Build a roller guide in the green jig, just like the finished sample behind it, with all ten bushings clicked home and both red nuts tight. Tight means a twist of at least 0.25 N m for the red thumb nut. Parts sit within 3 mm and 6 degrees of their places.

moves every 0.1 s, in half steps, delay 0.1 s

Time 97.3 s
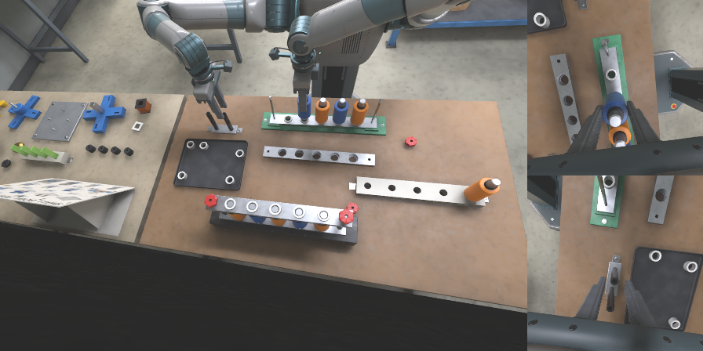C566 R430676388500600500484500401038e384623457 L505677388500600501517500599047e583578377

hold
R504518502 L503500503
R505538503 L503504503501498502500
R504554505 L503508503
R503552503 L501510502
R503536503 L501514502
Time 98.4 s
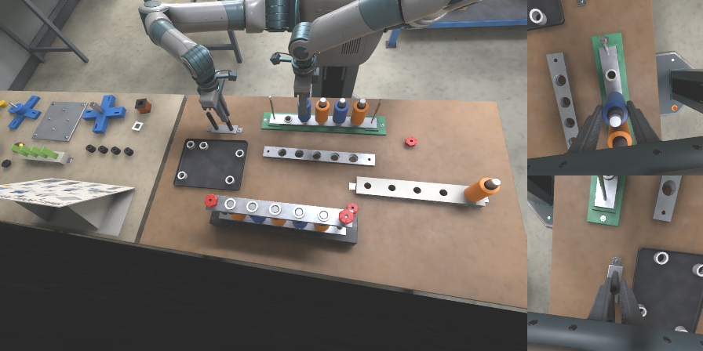C566 R431686388500600500483500401017e383627458 L505682388499600501516499599047e582579375

L501506502
hold
hold
L503500500500500500521
L503498500
hold
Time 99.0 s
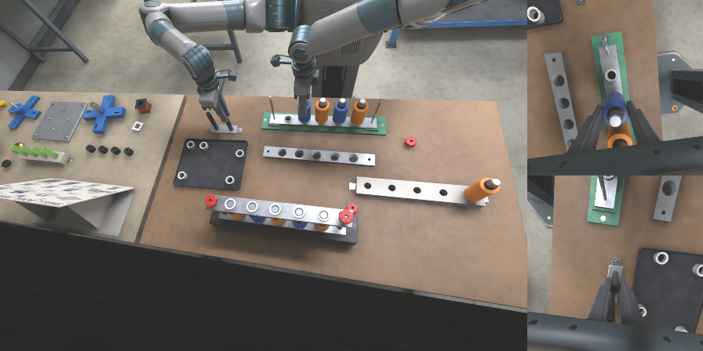C566 R431686388500600500484500401017e383627458 L505683388500600501516499599051e581580375

L503492503
L503474503
R501494502 L503452503
R501476502e503484497 L501428502e521476516
R503452500 L504416499e525472518
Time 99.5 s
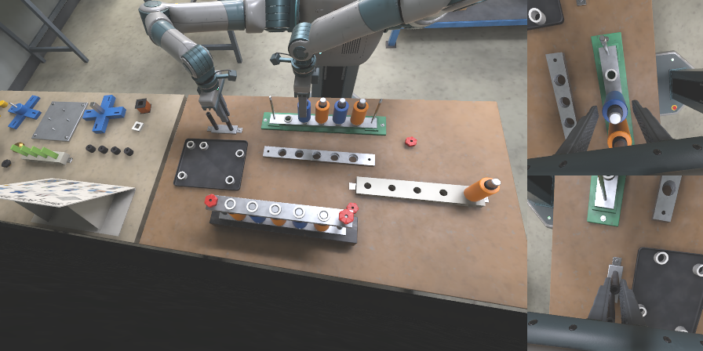C566 R431686388500600500484500401017e383627458 L505681388500600501516499599068e583579376

R507434499 L513424494e531478513
R515428496 L529442484e541486505
R539432484 L557464466e563496492
R565438472 L583478447e587504483
R600442464 L606486431e609512478
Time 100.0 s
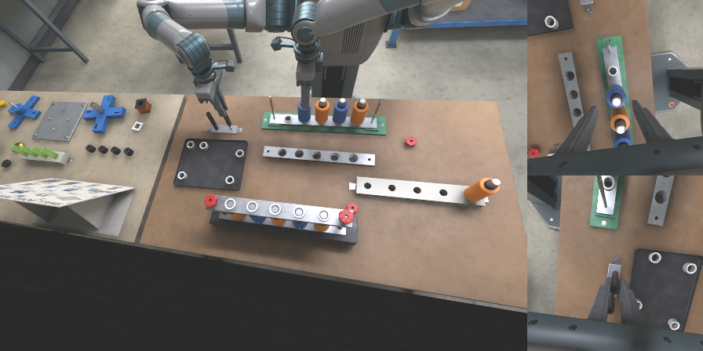C566 R433674387500600499483499401017e386619454 L510667385499600501516499599068e594575377

R623446461 L618492423e619520478
R639448464 L623494420e623526479
R645452469 L624496421e623530482
R650454475 L624498421e620532489
R652456481 L626500420e619536493
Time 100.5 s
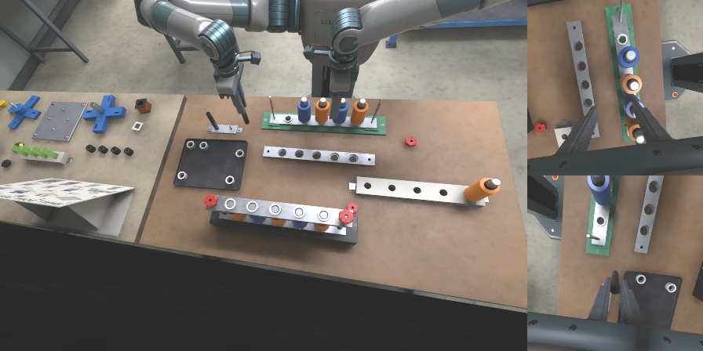C566 R455665380499600500484500401017e395606439 L530666371499600501516499599068e614578374

R653458485 L625500418e615538498
R654460490 L626500417e611540502
R655460494 L625500418e605542505
R655462497 L625500418e600544508
R653464501 L626502420e594544511
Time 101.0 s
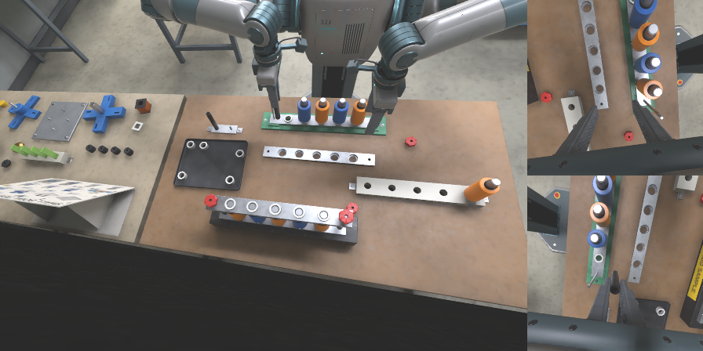C566 R485657376499600500484500401017e414590422 L554666354499600501516499599068e637586374

R655466502 L626502420e588546513
R654468505 L625502418e581544514
R656470507 L625502418e573544513
R654472508 L625502418e565542514
R654474511 L623502420497500497500e557542513
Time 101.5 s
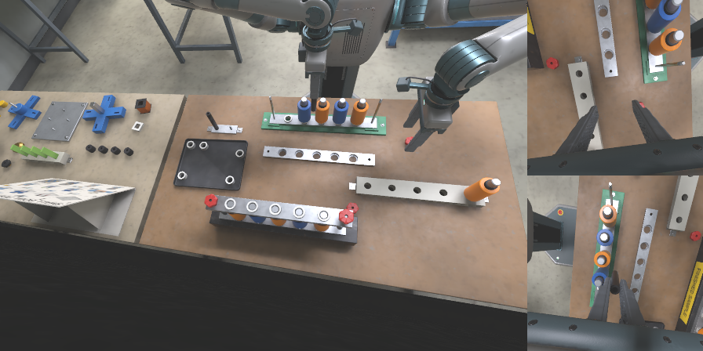C566 R519650376499600500483500401017e444576409 L582666336499600501516499599068e658596377

R654476511 L623504420e551540512
R654480511 L623504420e543538508
R650486509 L622504418e536536506
R641492508 L620504419e528534503
R619502506 L617506422e523532499
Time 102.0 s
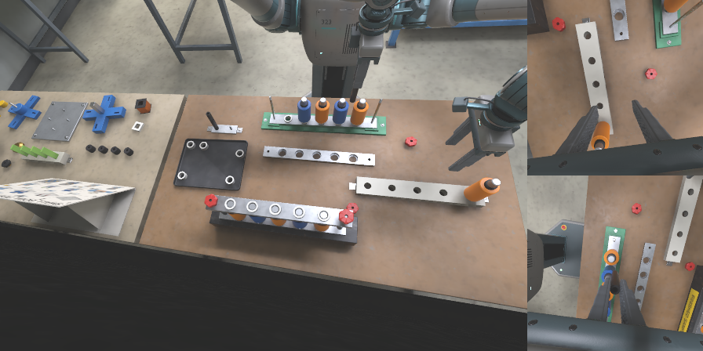C566 R546646378499600500483500401017e466572404 L604668321499600501516499599068e666603379

R589508504 L611508427e516528497
R552508504 L590512439
L567512455
R507500502 L540508473
hold
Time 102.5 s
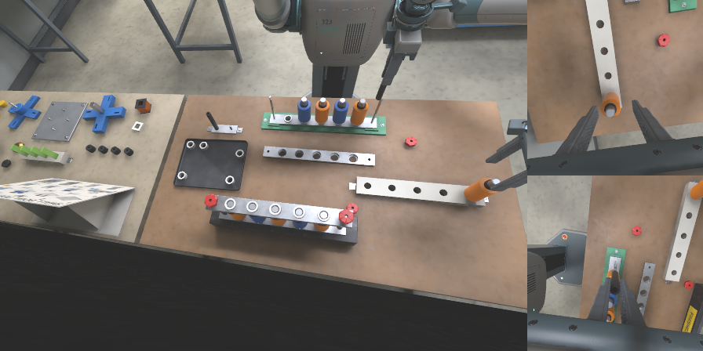C566 R564648378499600500483500401017e482572401 L625670307499600501516499599068e669608379

hold
hold
hold
hold
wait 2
R495496504 L497496503
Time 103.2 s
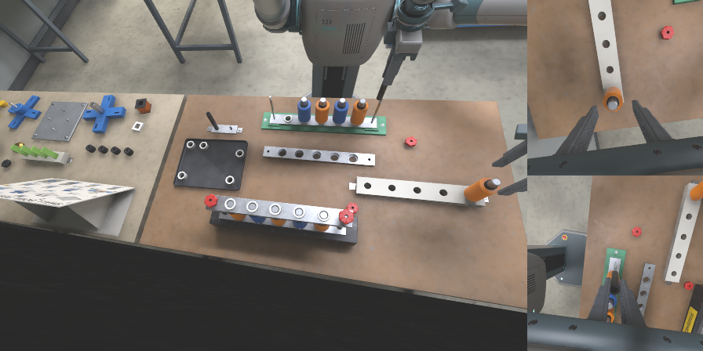C566 R564648378500600500484500401017e482572401 L627671305500600500516500599068e670609379

R493498504 L493496504
hold
hold
hold
hold
R507496502502500499500 L499514498
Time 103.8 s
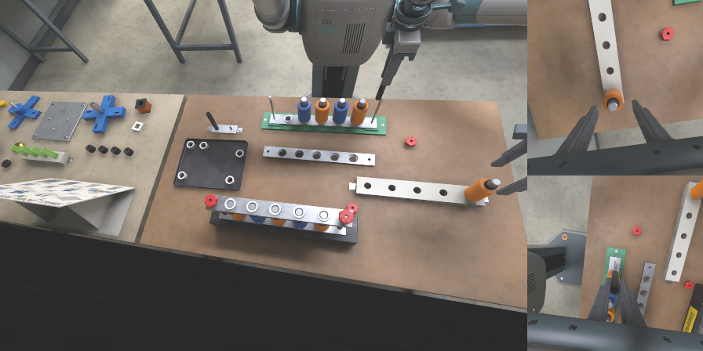C566 R563648378500600500484500401017e482572401 L626670306500600500516500599068e670609379

R514494501 L498532494498500501500
R516496500 L498556494
R513500500 L499570498
R506504501 L498568501
R501506502 L497554503
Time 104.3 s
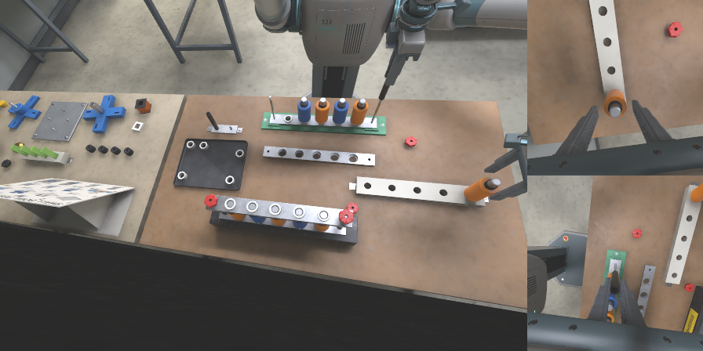C566 R566648378500600500484500401017e484572401 L626681304499600500516500599068e671613378

R498508504 L497532503
R498508504 L498516501500500500460
R498512504 L500504503500500500460
R500512503 L500500503500500500460
R498510501 L500498503500500500490
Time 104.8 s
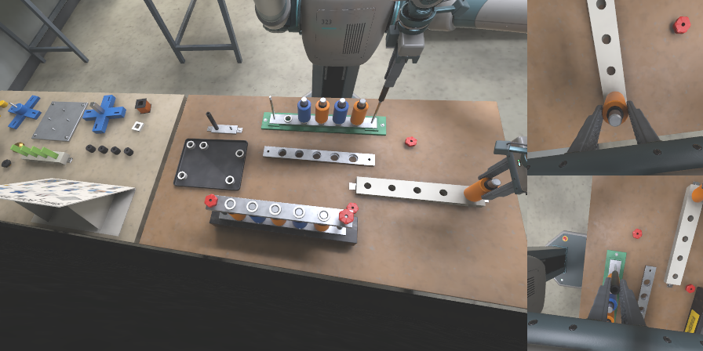C566 R566650378500600500484500401017e484573400 L626685304499600500516500599047e671615377

L500498503500500500490
L500498503500500500490
hold
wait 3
R498514504
R498534504
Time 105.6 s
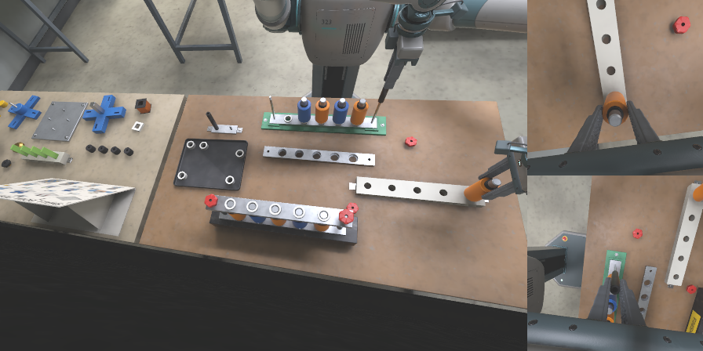C566 R566651378500600500484500401017e484573399 L626685304499600500516500599047e672616377

R498562504
R498582501e507526474
R500594503502500499500e509530470
R500600503
R498596504
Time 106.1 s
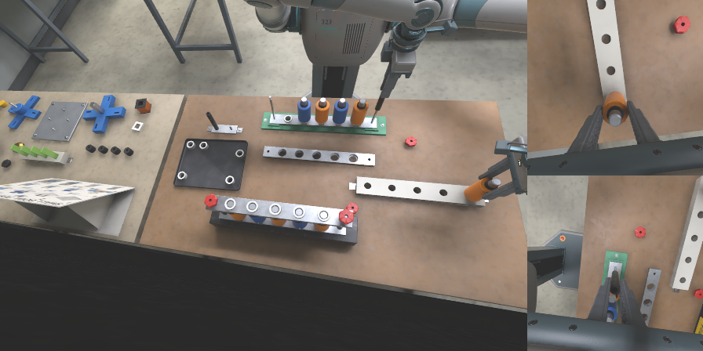C566 R566663378500600501483501401017e485577396 L626685304499600500516500599047e672615377

R498588504
R498568504
R498550504
hold
R500512503500500500521
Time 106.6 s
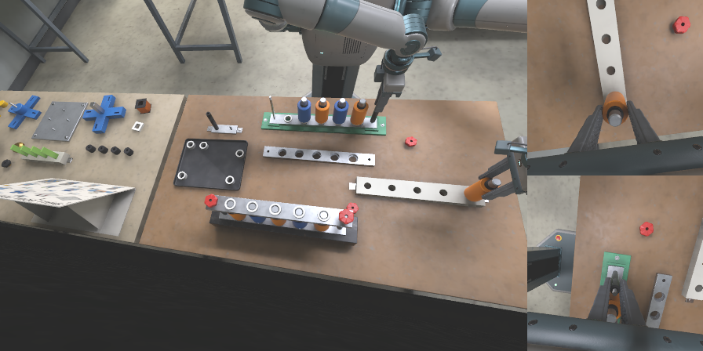C566 R566681378500600501483501401017e487583390 L626685304499600500516500599047e672615377

hold
R498498501
hold
R497492503 L497496503
R497474503 L497478503
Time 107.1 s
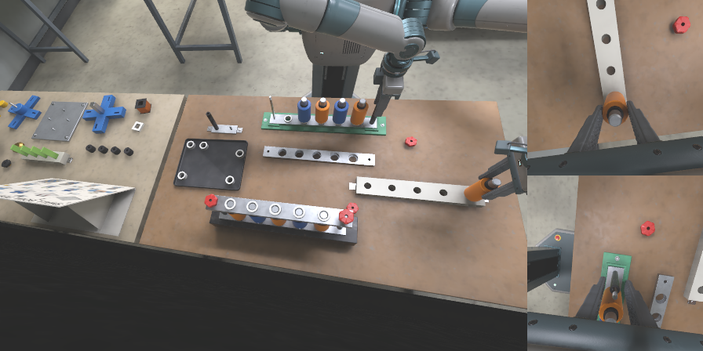C566 R566681378500600501483501401038e487583390 L626685304499600500516500599047e672615377

R497454503 L497458503e488478502
R491436505 L492446509e490474503
R481428508 L484444518499500498500
R453426512e449470529 L461452537
R423432517e421470534 L436462555
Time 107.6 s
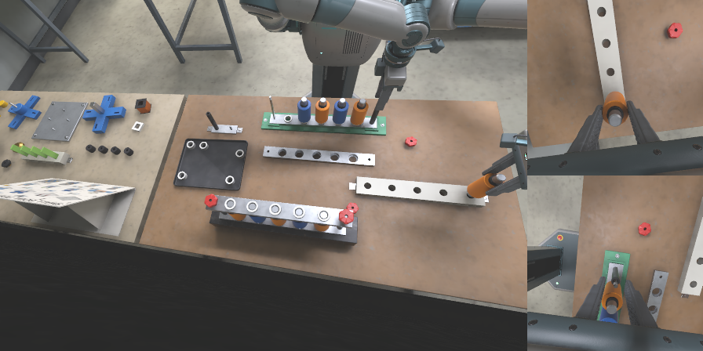C566 R563670379500600501483501401038e483579394 L624677307500600500516500599047e671611378

R392442519e394476538 L407472569
R373452522e377486539 L386478576
R360464519e368496541 L373484576
R356476517e365504544 L369488574
R355484516e363512545 L367492571
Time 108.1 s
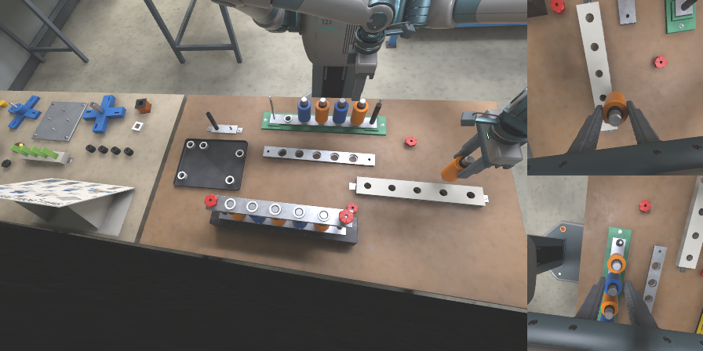C566 R542662381501600500483501401038e464575401 L606674319500600499516501599047e668606379

R352490515e364520549 L366492566
R352494515e367528552 L362494565
R351498514e368536557 L359494562
R351502514e372542561 L359496562
R352506513e376548566 L359496559
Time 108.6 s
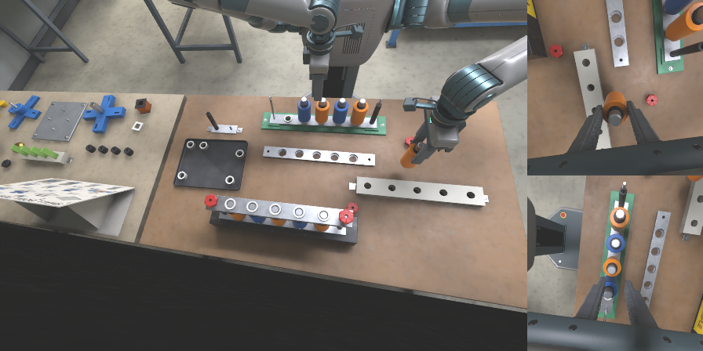C566 R513660384501600501483501401038e437579411 L579673331500600500516500599047e654599373

R354508514e381554569 L359496559
R354510514e386560573 L361498557
R354510514e392564576 L360498556
R354514514e397568579 L361498557
R354514514e404572582 L359498559
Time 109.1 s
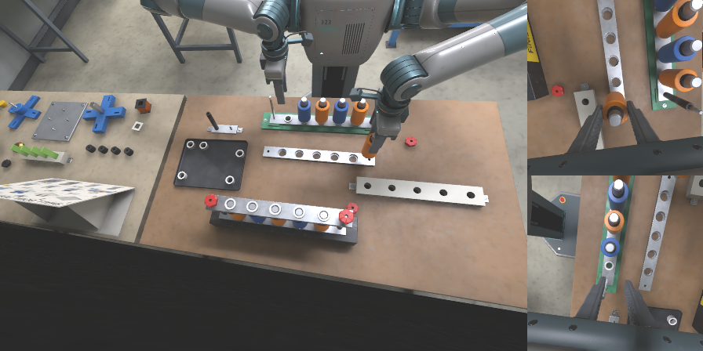C566 R484662386501600501483501401038e412589426 L551673342501600500516500599047e633592368

R355516513e412576582 L362498562
R355518513500500503500e421578583 L363500563
R357518512e428580582 L366500564
R357520512e437580580 L368502567
R357522512e444580580 L369502571
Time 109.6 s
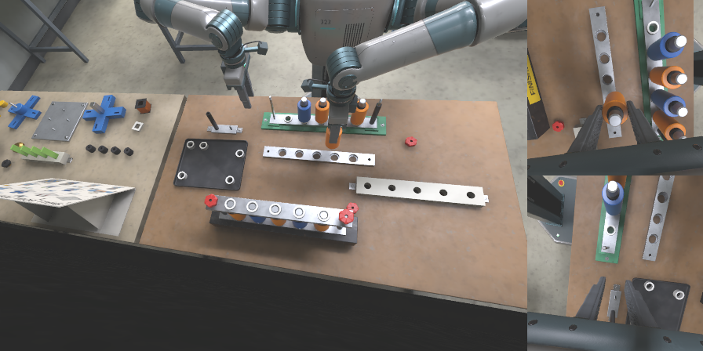C566 R455666388501600500484501401038e394605444 L523673354501600500516500599047e608588366

R358524513e453578575 L372502577
R358526513e459578573 L378502585
R362528512e467572566 L386502594
R372532512e473568558 L396504604
R397532510e481552546 L418506611
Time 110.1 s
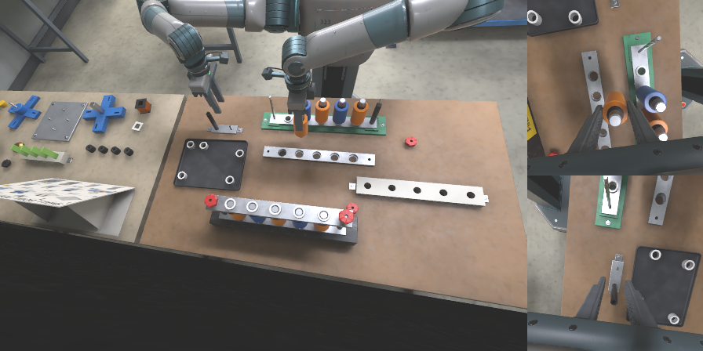C566 R425672390501600501484501401038e383623462 L496675372501600500516500599047e579585371

R425530507 L442508615
R457520504 L472512601
L492512582
L502510550
hold
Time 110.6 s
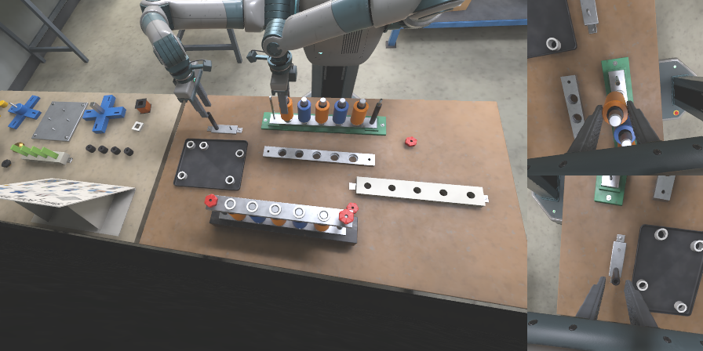C566 R415676391501600501484501401038e381628466 L489677389500600499516501599047e569583377

L503500510
hold
R501498502
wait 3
R504496502 L504498502
R507496499 L506498501
hold
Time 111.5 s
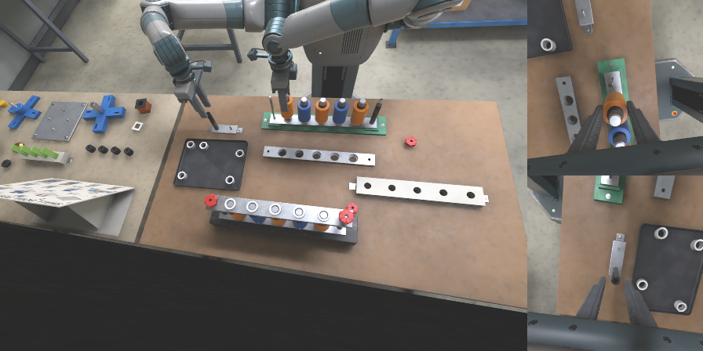C566 R414676391500600501483501401038e381629466 L489678391500600500516500599047e569583378

L506498501
hold
hold
hold
R503518503498500501500 L501496502501502502500
R503538503 L500496503501502504500
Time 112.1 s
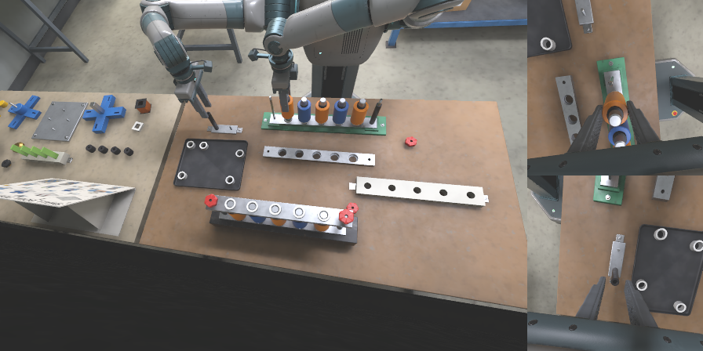C566 R415677391500600500483500401038e381628466 L489678391500600500516500599047e569583377

R503552503 L500500503
R501552502 L500506503
R501536502 L503512503
R501520502499500498462 L504516502
L504518502
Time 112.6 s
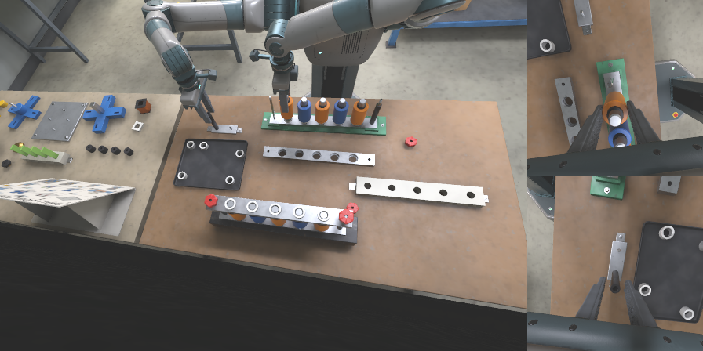C566 R415685391500600500483500401036e381632467 L489679391498600500517500599047e570583377

L501520502
L501516502
L501512502
L501506502
hold
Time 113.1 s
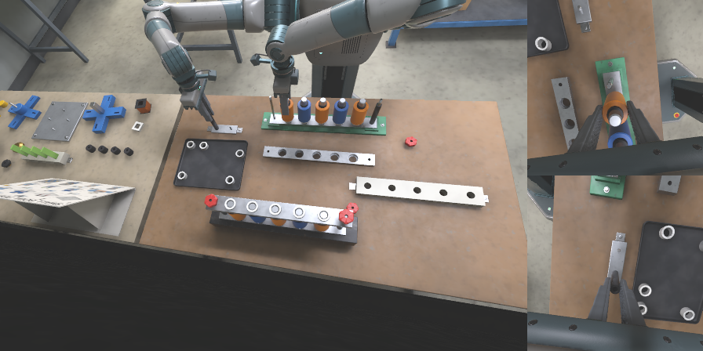C566 R415686391500600500483500401017e381632467 L489683391498600500517500599047e569585376

hold
L501500502500500500521
L501498502
L501496502e497498503
L503490500e500496503
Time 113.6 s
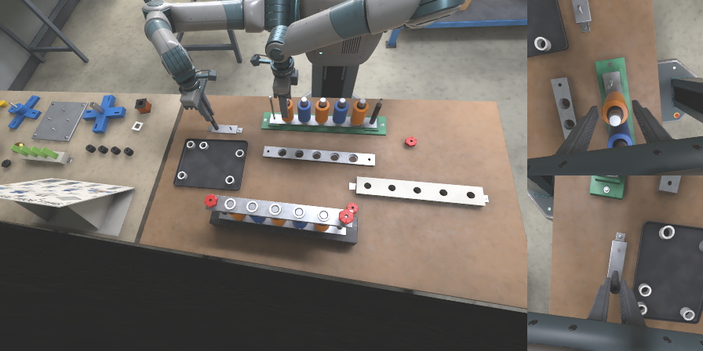C566 R415686391500600500483500401017e381633467 L489683391499600500517500599068e568585376

L503474500e505490506
R503496503 L504452502e510486510
R503478503 L503428503e516478513
R504456502 L503416500e518474516
R506432501 L507420486
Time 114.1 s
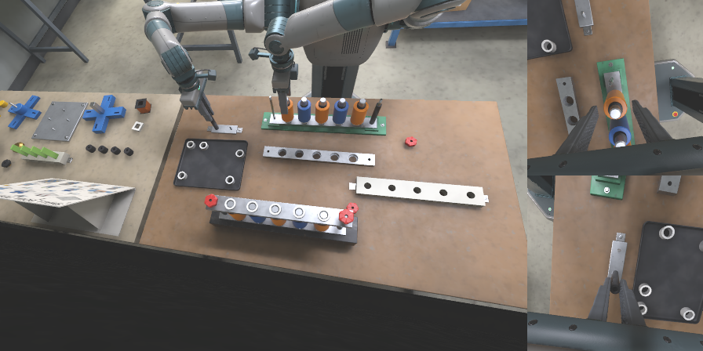C566 R415685391501600500483500401017e381633467 L489676391499600500517500599068e570582377

R511420501 L515434467
R534418503 L520456437
R559420503e516444472 L523478408
R589422504 L529506388
R610424505 L536530377
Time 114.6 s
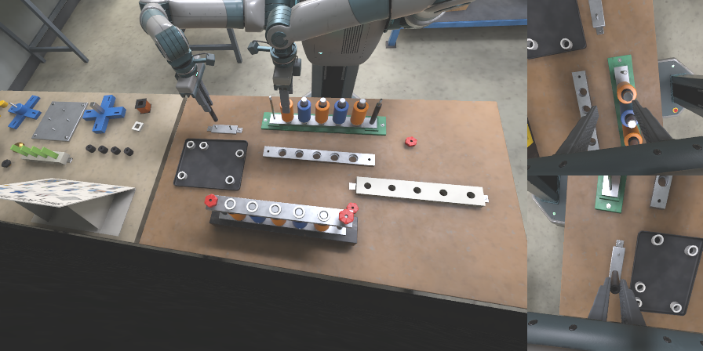C566 R420670391500600500484500401017e382626464 L492665380498600500517500599068e576581376

R624426506 L543556379499502498500
R630428507500500500500e538416445 L549574390e531556449
R633432510e545412445 L559590405e536556452
R635434510e552408444 L565600421e543556454
R637438509e560410443 L571604439e547554456
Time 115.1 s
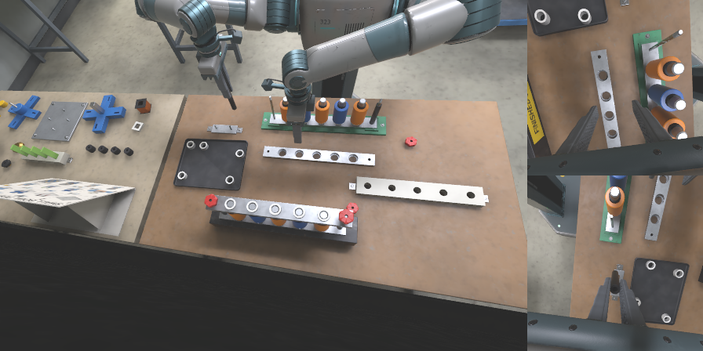C566 R447655392500600499484499401017e391606453 L502680356499600501518499598068e585593364

R636442508e564412442 L571604454e546550462
R624452506e562422446 L562588472
R610462508e557434453 L548568486
R582482508e543456464 L530542496
R556498506
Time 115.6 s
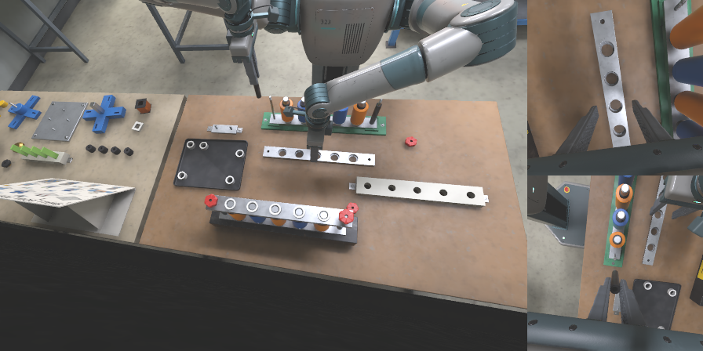C566 R468647393499600500484499401017e401593444 L512696350499600500518500598068e592599359

R531504503
hold
R507500502
hold
hold
hold
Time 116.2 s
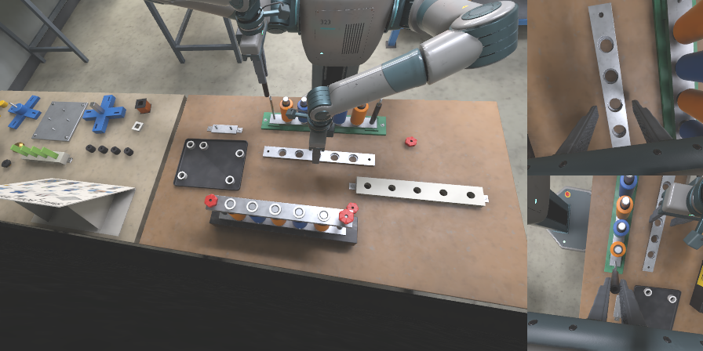C566 R473647394500600500484500401017e404590441 L513698350499600500518500598068e593600359

R510498500 L503516500499500498500
R517498499 L503534500
R519500498 L503546500
R516502497 L501544502
R510504500 L503530503
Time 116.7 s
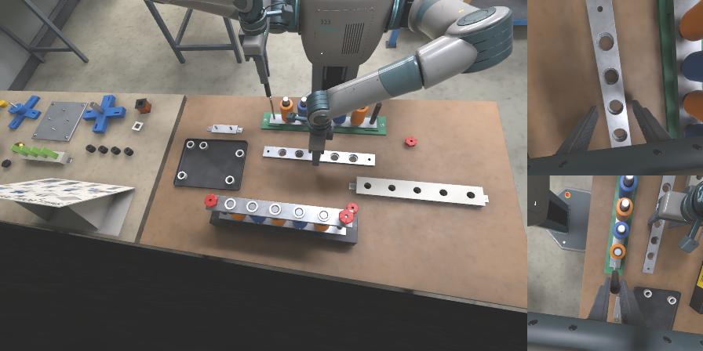C566 R475648393500600500484500401017e405589440 L513703350500600500518500598068e592602358

R507506502 L503514503500500500460
R504506502 L503504503500500500460
R504508502 L501500502500500500460
R501510502 L501500502500500500490
R501512502 L501500502500500500490
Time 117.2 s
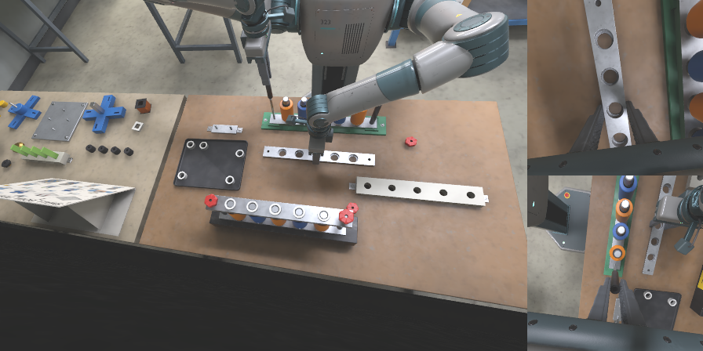C566 R476650393500600500484500401017e405589439 L513706350500600500518500598044e591604357

R501510502 L501500502500500500490
hold
hold
hold
hold
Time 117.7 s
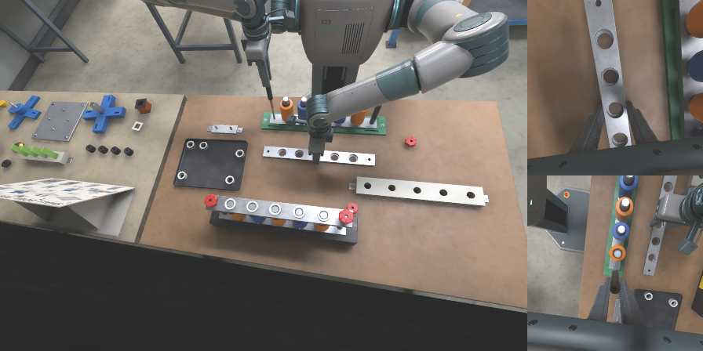C566 R476651393500600500484500401017e405590439 L513706350500600500518500598044e591604357

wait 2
R504514502
R504534502
R501562502e491520486
R501582502e489528480
R501594502e488534476
R501598502e487538472
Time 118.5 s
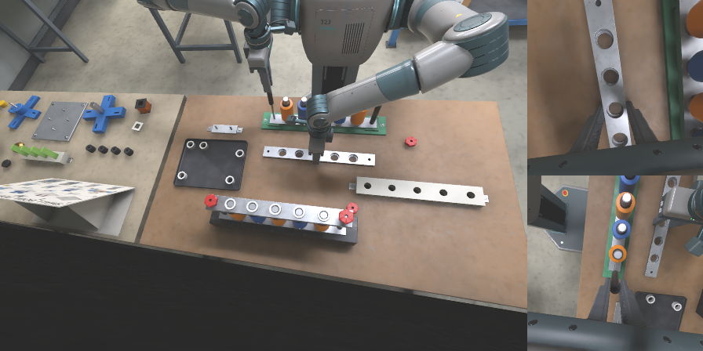C566 R476661393500600500484500401017e403594436 L513706350500600500518500598044e591604357

R501596502e489538470
R501588502e491536471
R501570502e494530477
R503548503e496522483
R503526503e498514488
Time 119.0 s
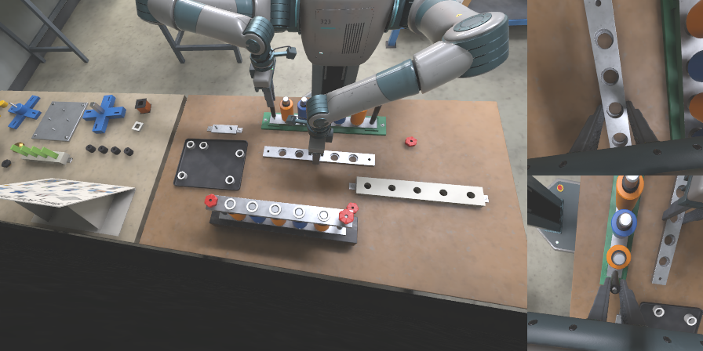C566 R476678393500600500483500401017e402599432 L513706350500600500518500598044e591604357

R504512502500500500521e499508493
R501502502e500504497
R501498502
R501494502
R501492502
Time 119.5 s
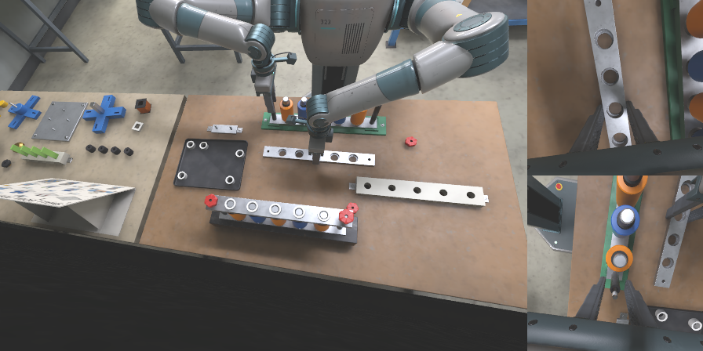C566 R476682393500600500484500401038e401601431 L513706350500600500518500598044e591604357

R503476500
R501458502 L501496502
R500450503500502500500 L501478502
R492456506500506500500 L503452503
R473480512500516500500 L505416512
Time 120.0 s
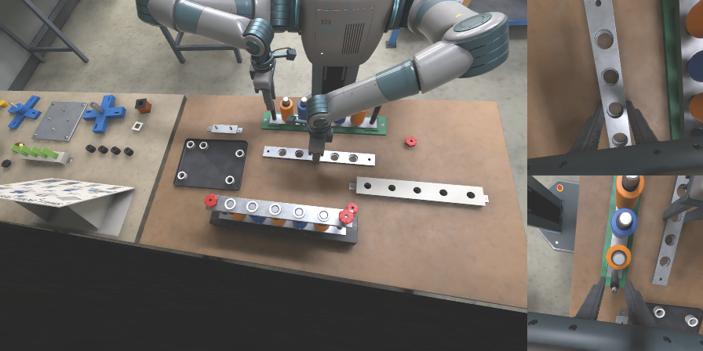C566 R476676393500600500483500401038e401599433 L513705350500600500518500598044e591603357

R451502517500528500500e469522544 L509390524
R430524519500538500500e455540558 L510372544
R413536517500544500505e448554566 L514370561
R405540508500548500500e448562566 L517372577
R401538496501548502500 L521380589
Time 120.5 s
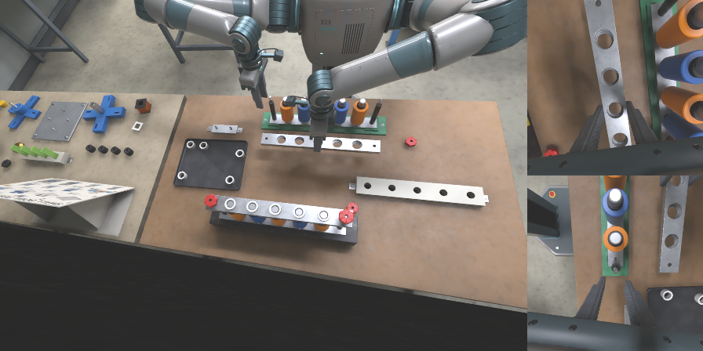C566 R466677395501600500465500406042e395604442 L515687355500600500518500598044e596593362

R403534479500550503500 L524390599e529428554
R402532466500550503500 L526404608502498499500e526430554
R405530457500550503500 L526426608e521440550
R407528450500550503500 L523452600e515454540
R407526444500550503500 L519482580e509472526
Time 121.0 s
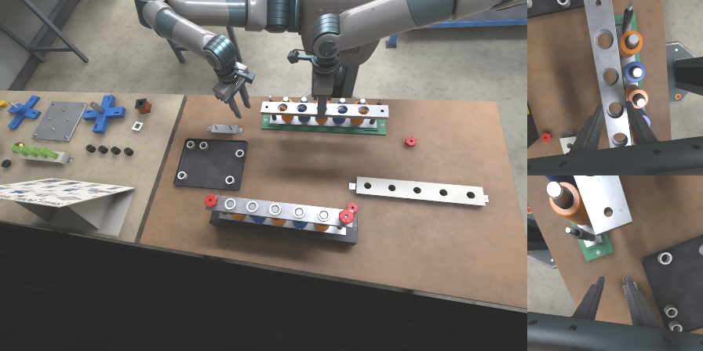C566 R444685390501600500433501425043e387617453 L519665376500600500517500599044e602577375

R407526444500550503500e487542500 L514504555e500486513
R406526445498550501500 L509510534
R406528448498550501500
R404528449497550503500
R404526455498550504500
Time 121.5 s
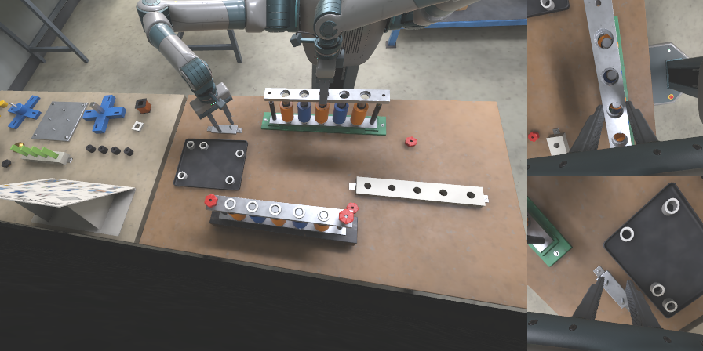C566 R428690380501600501414501449043e385623453 L521666385501600500517500599044e602575377

R403526458498550504500
R404526462498548501500
R416526470498544501500e495526497
R432524481498536501500e495528497
R457516489e497516497
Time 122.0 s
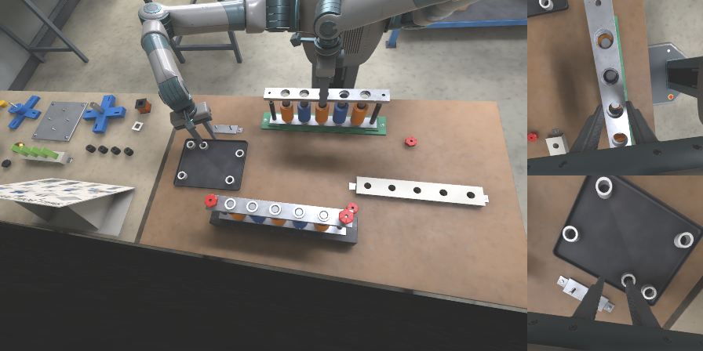C566 R408696372501600500402501481043e384627453 L521666385501600500517500599044e602575377

Re499508496
hold
R500498500498502501500
hold
hold
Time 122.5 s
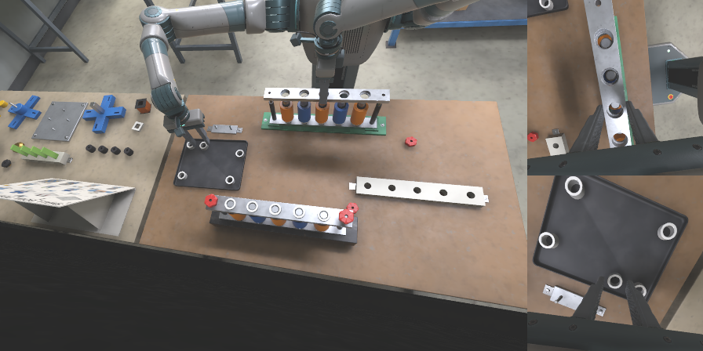C566 R403699370500600500400500490043e383630453 L521666385501600500517500599044e602575377

R503508503 L501500502498500501500
R503520503 L503502503
R503528503501500502500 L503504503
R503528503 L503504503
R504520502 L501504502
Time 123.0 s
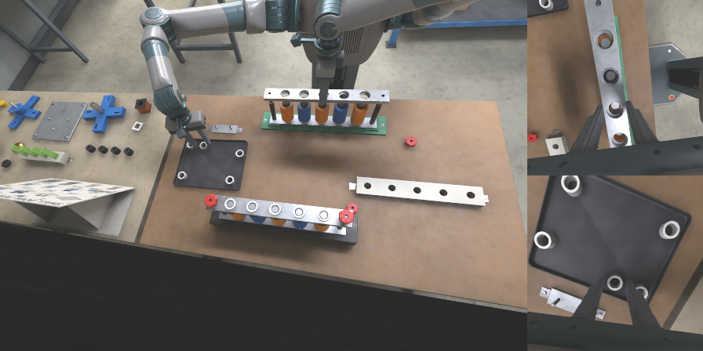C566 R403702370500600500400500491043e383631453 L521667385500600500517500599044e602575377

R503510500500500500460 L501506502
R503502500498500501460 L501506502
R501498502498500501468 L503508503
L503508503
R501498502500500500500 L503510503
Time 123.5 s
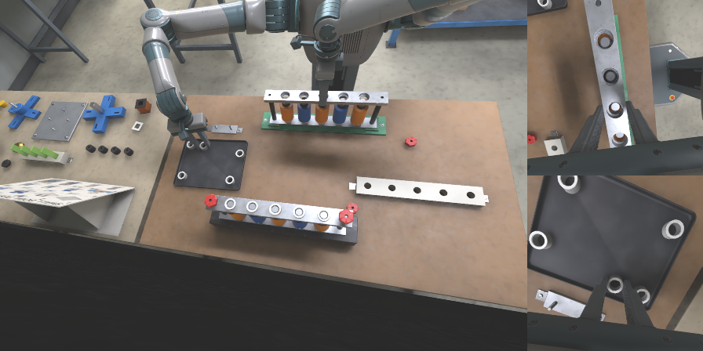C566 R403704370499600500400499491031e383631453 L521669385500600500517500599044e601575376

hold
hold
hold
hold
L503506500
L503516500
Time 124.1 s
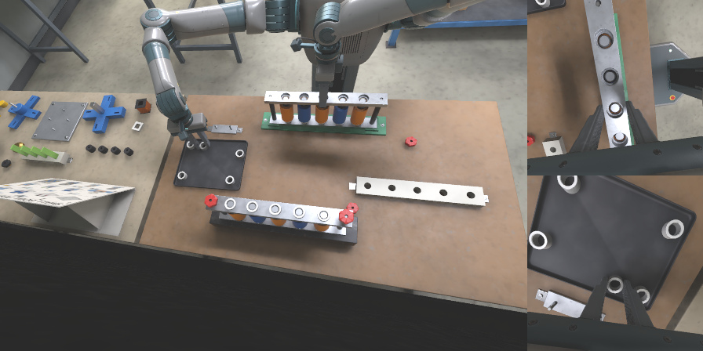C566 R403704370499600500400499491031e383631453 L521670386500600500517500599044e601576375

L501522502
R503494503 L501520502
R503478503
R505460503500498500500 L503506503500500500520
R521446503500494500500
